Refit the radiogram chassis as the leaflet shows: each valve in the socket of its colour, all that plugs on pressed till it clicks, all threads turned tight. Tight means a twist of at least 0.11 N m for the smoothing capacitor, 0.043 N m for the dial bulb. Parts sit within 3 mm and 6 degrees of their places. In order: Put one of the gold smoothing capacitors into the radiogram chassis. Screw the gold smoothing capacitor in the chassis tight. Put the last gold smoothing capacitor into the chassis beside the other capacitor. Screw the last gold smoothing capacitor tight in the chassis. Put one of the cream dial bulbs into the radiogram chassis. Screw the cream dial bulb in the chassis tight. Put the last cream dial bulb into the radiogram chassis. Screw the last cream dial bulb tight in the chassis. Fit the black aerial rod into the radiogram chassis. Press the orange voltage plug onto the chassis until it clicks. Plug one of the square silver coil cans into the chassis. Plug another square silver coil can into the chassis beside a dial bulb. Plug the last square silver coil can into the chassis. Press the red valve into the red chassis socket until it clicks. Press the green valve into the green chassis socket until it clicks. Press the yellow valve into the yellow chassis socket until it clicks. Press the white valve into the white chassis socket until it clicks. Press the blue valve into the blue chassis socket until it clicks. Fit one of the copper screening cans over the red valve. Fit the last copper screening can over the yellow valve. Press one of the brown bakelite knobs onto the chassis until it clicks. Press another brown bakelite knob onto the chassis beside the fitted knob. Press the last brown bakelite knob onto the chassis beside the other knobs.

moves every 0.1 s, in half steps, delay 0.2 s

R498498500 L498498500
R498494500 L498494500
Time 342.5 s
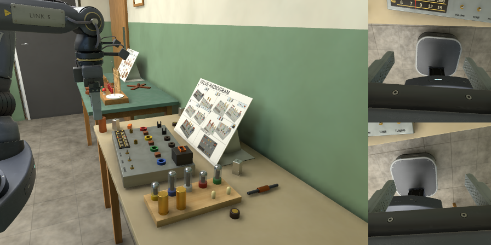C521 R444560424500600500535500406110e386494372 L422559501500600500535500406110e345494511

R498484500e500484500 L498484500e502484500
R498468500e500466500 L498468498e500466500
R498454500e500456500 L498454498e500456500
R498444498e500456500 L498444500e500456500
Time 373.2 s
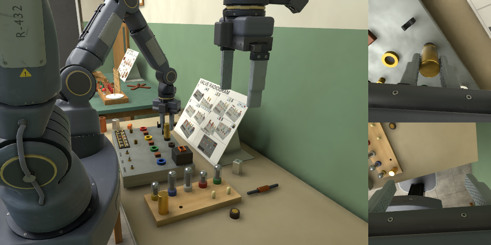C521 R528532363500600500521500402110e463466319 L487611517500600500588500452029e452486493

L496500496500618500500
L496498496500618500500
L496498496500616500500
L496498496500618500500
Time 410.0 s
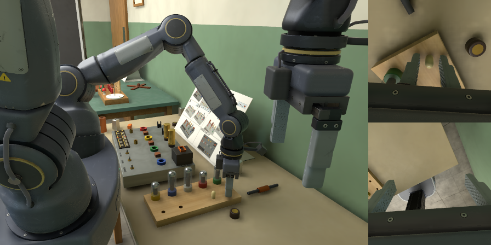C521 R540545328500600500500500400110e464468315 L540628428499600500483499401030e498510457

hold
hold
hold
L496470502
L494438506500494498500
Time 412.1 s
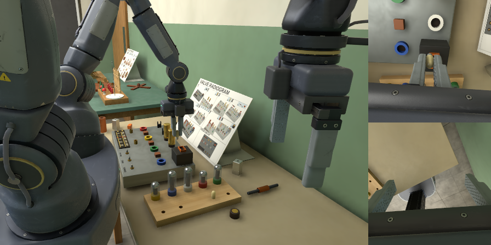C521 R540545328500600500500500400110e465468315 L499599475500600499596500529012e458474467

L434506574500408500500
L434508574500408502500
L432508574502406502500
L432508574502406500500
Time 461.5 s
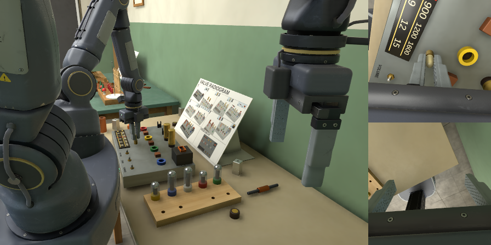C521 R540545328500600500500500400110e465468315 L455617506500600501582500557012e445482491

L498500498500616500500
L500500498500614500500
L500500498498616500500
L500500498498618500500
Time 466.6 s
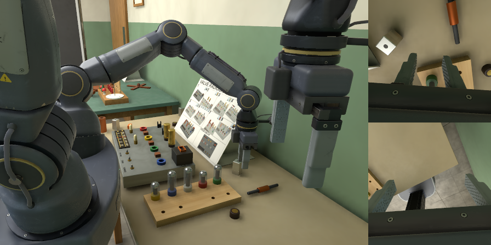C521 R540545328500600500500500400110e464468315 L558616447499600500510500401040e496516472

L530508486500480498500
hold
hold
hold
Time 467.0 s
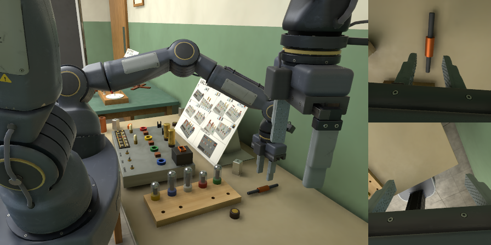C521 R540545328500600500500500400110e464468315 L571620439499600500539500408040e503528459

hold
hold
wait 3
L498528504
L498558504502498500500
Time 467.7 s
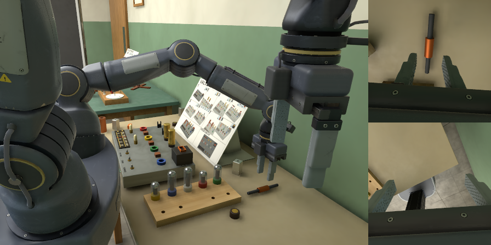C521 R540545328500600500500500400110e464468315 L571620439500600500539500408040e503528459

L496570502
L498558500
L498534502
hold
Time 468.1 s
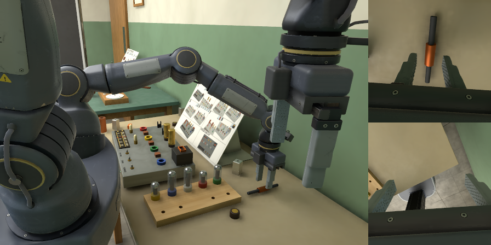C521 R540545328500600500500500400110e464468315 L571630439499600500540501408040e505534458

hold
L498498500500500500469
L498498500
hold
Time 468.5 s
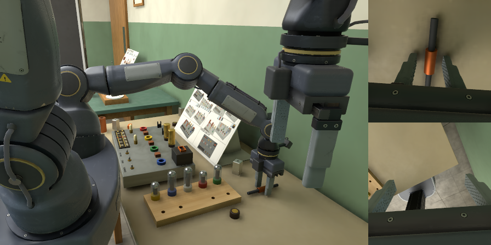C521 R540545328500600500500500400110e464468315 L571634439500600501540501408040e505537457

hold
hold
hold
hold
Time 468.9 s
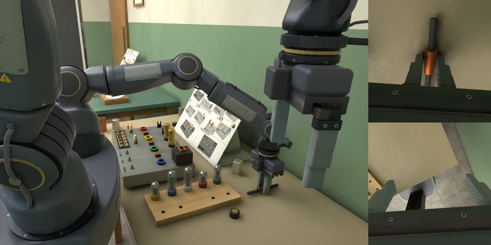C521 R540545328500600500500500400110e464468315 L571634439500600501540501408018e505537457

hold
L492472508500498500500
L484442518500494500500
L464418540498484498500e474420552
L444412558498476500500e458406566
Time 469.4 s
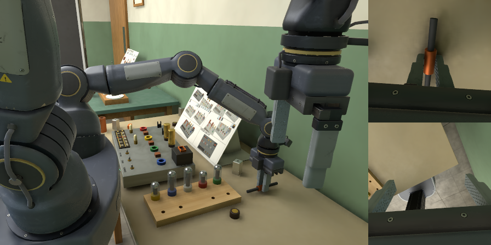C521 R540545328500600500500500400110e464468315 L571633440499600501540501408017e505536458

L434410572500470500500e446402566
L432410576500468502500
L430410576500468502500
L430414574500470502500
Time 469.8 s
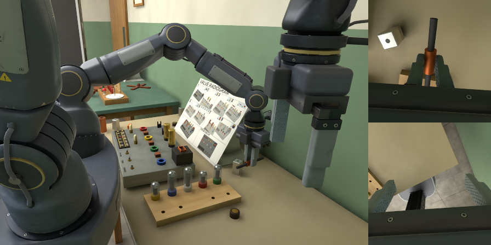C521 R540545328500600500500500400110e464468315 L560613452501600500556500417017e496516470

L428416578500468500500
L424426584500464500500
L418458588500462502500
L414486596500460502500
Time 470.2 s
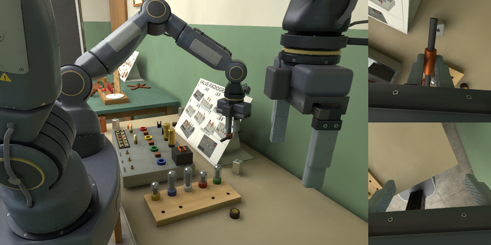C521 R540545328500600500500500400110e464468315 L547597466501600500572500430017e481498479

L412504598500460500500
L408508600500458500500e434480536
L408510600500460500500
L410510598500460500500
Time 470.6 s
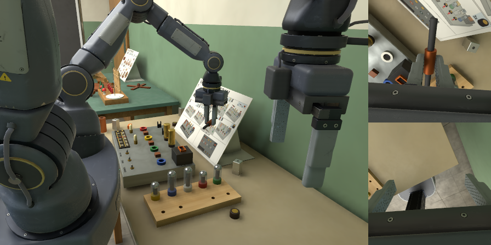C521 R540545328500600500500500400110e465468315 L527593489500600500590500457017e465488486

L410510598500458500500
L408508600500458502500
L410508598500460502500
L410510598500460500500
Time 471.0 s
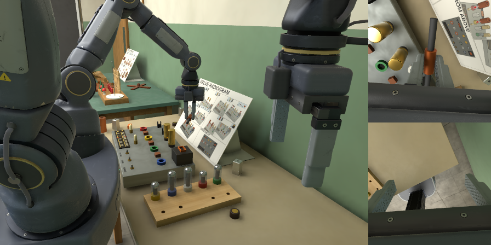C521 R540545328500600500500500400110e465468315 L509595509500600500599500485017e453485492

L410512598502458500500
L410518596502460500500
L424542582500466500500
L440568564500472500500e494546544
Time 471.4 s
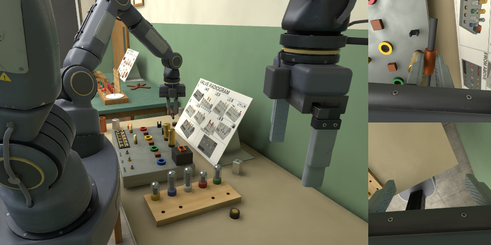C521 R540545328500600500500500400110e465468315 L490598530500600500599500515017e445485496

L466570538502484500500
L482558516502492500500
L496530502
hold
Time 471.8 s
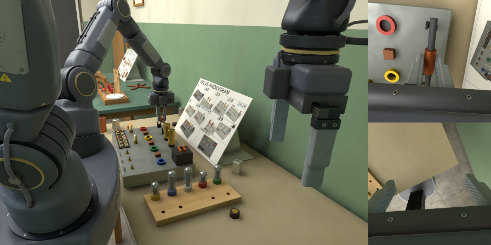C521 R540545329500600500500500400110e465468315 L480611542500600500595500532017e443493503

hold
hold
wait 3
L500498496
hold
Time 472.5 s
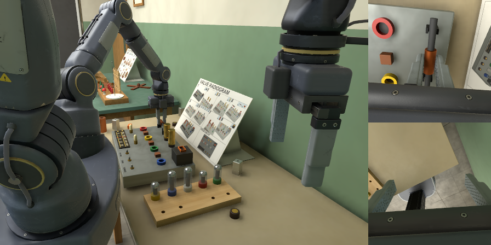C521 R540545328500600500500500400110e465468315 L479613542500600500595500532017e444495505

hold
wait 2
L498500500
L498502500
L498506498
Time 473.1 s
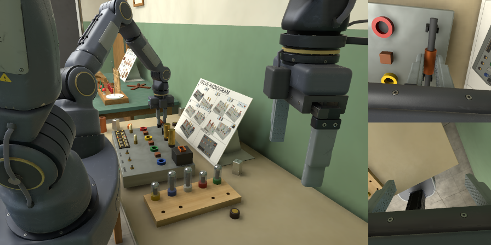C521 R540545328500600500500500400110e465468315 L480613542500600500595500532017e444495505

L498508498
L498508498
L498508500
L498508500
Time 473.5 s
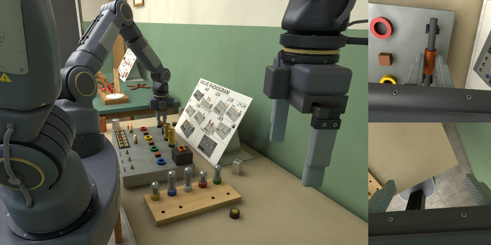C521 R540545328500600500500500400110e465468315 L480615542500600500595500532017e444496505

L498508498
L498508498
L498508498
L498508498
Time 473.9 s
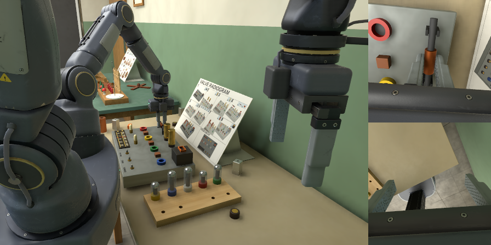C521 R540545328500600500500500400110e465468315 L479617542500600500595500532017e445498506

L500506498
L498498498
hold
hold
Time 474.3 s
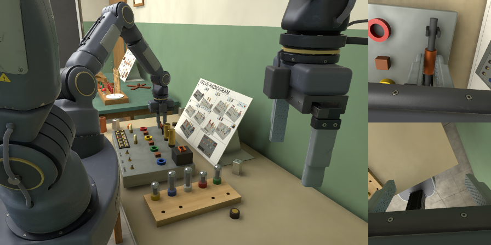C521 R540545328500600500500500400110e465468315 L479618542500600500595500532017e445498507

hold
hold
hold
L500498500500500500513
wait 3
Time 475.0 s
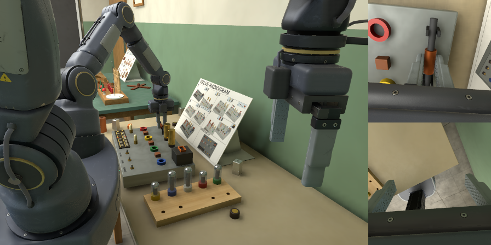C521 R540545328500600500500500400110e465468315 L479618542500600500595500532017e445498507

hold
hold
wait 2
L494472500
L486448508500504500510
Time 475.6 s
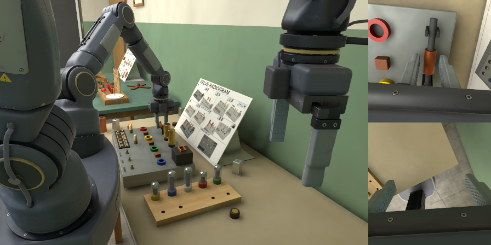C521 R540545328500600500500500400110e465468315 L480618542500600500595500532030e445498507

L458446532500512500500
L426466558500522500500
L406492574500528500500
L400512578498530500500
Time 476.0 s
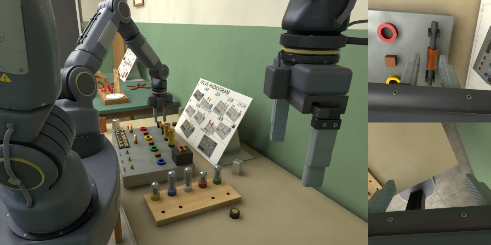C521 R540545328500600500500500400110e465468315 L476611545500600500596500528030e441494505

L400524578500528500500
L398528580500528500500
L406528574500528500500
L410528572500526500500
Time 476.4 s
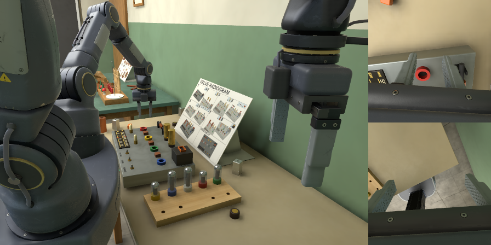C521 R540545328500600500500500400110e465468315 L456612561500600500600500508040e430499510

L428520556502522500500e458548524
L450512536502516500500
L474504518
hold
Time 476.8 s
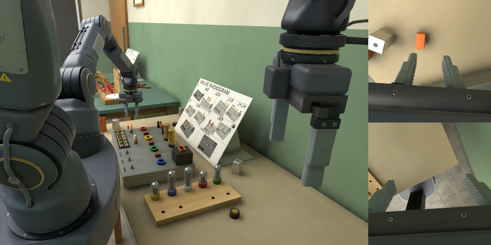C521 R540545329500600500500500400110e465468315 L438618576500600499599500490040e421510517

hold
hold
L498526498500496498500
L498556496500494498500
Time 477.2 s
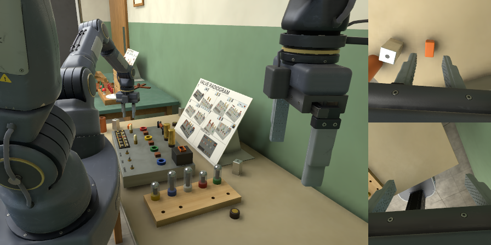C521 R540545329500600500500500400110e465468315 L435619578500600500599500487040e419512518

L498568496
L500554498502498500500
L498532498
hold
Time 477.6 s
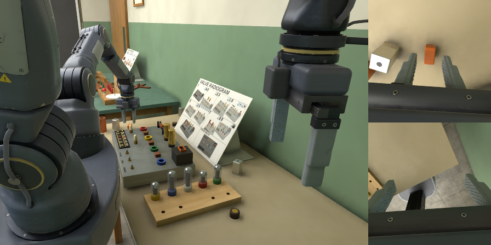C521 R540545329500600500500500400110e465468316 L435626578500600500599500489040e419519520

L498498498500500500500
L498496498500500500469
L500498498
hold
hold
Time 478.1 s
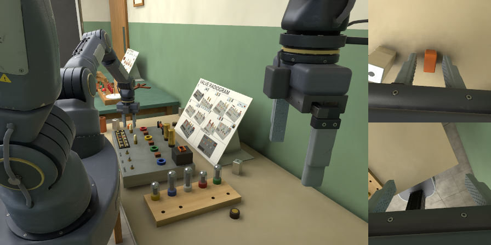C521 R540545329500600500500500400110e465468316 L435632578500600500599500490040e420522521

hold
hold
hold
hold
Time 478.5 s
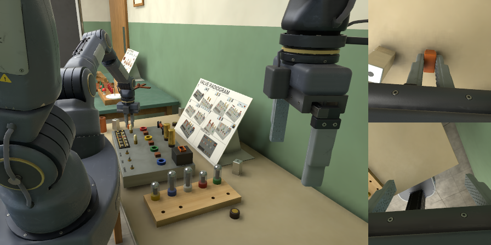C521 R540545329500600500500500400110e465468316 L435632578500600500599500490017e420522521

L504472486500498500500
L514446472
L534432442500494500500
L552436414500490500500
L562438398500488500500
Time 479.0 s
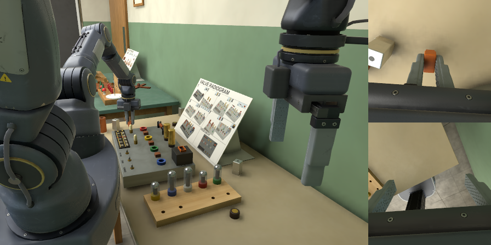C521 R540545329500600500500500400110e465468316 L437625574500600500600500491017e420516519

L564444394498488500500
L566450390498488500500e526428448
L568456386498488500500e526436448
L570462384500488500500e528444448
